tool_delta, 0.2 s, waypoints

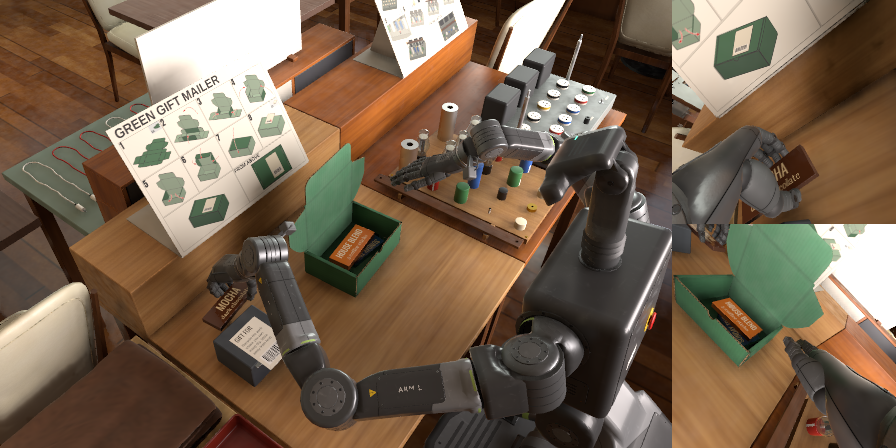R 245 966 1072, 0 100 0, -93 0 36, 29, tips 56 104 74, 26 143 96, 4 153 102, -17 145 98, -40 122 85. L -213 1008 805, 0 100 0, 85 0 -52, 45, tips 15 -16 124, 21 -76 126, 4 -76 125, -13 -76 122, -28 -72 109. Base. Camera 1858, 0 70 71, 100 0 0

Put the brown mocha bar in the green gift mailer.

R500500500500500500501t500500500i500500500m500500499r500500499l500501499 L503510444500500500486t501482497i500511498m500505499r500502499l500500500 B500500500
